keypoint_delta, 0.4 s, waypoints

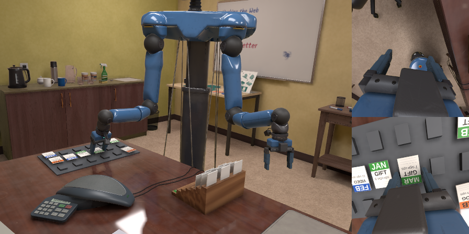R -402 573 1433, -28 91 30, 74 0 67, 60. L 471 511 1152, 5 99 -9, -99 4 -11, 94. Base. Camera 598, 1 25 97, 100 -3 0

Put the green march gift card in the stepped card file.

R500497500509501508491501492 B500500500
